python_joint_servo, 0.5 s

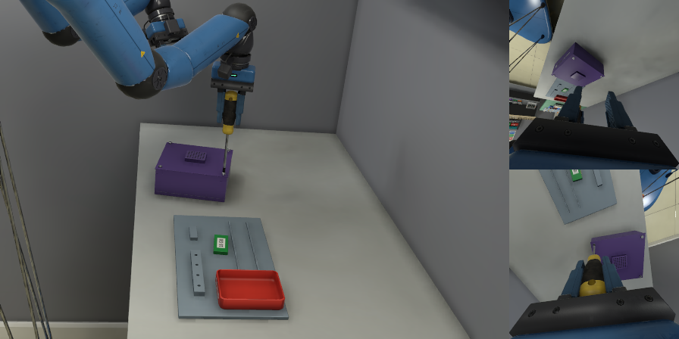R joints -26 35 73 0 -108 -31, 574 29 218, 0 0 -100, -84 54 0, 31. L joints 27 32 76 39 -113 -101, 586 331 251, 13 -59 -80, 99 8 11, 44. Torso joints 842. Base. Camera -185 -1237 735, 51 76 -40, 85 -51 11
right.servo_j([-0.459, 0.609, 1.272, 0.003, -1.879, -0.538])
right.gripper.move(0.031)
left.servo_j([0.478, 0.557, 1.320, 0.688, -1.968, -1.759])
left.gripper.move(0.044)
torso.move(0.842)
base.move(0.000, 0.000, 0.000)

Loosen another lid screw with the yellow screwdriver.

right.servo_j([-0.454, 0.620, 1.241, 0.004, -1.865, -1.709])
right.gripper.move(0.000)
left.servo_j([0.477, 0.560, 1.314, 0.688, -1.967, -1.760])
